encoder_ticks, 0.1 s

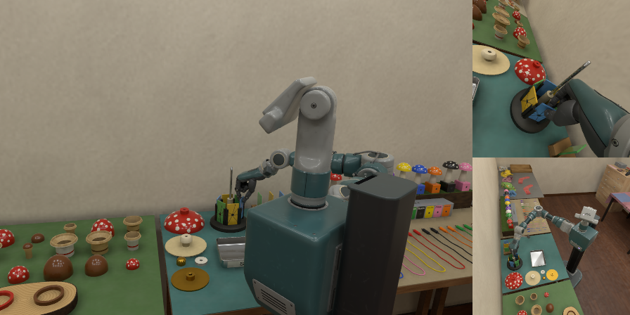R joints 115 81 -119 102 100 -39 -8, 551 -344 112, 14 8 -99, 90 40 16, 0, tips 15 39 125, 16 54 125, 6 44 72, -10 40 65, -22 39 59. Torso joints 593. Base. Camera -314 581 653, 67 -68 -29, -70 -71 5
3356,2974,698,3205,3180,1600,1955,0,15,39,125,16,54,125,6,44,72,-10,40,65,-22,39,59,593,0,0,2048

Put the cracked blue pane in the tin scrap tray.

3386,2973,735,3202,3190,1537,1966,0,16,47,123,17,48,124,6,44,69,-10,40,62,-21,39,57,593,0,0,2048
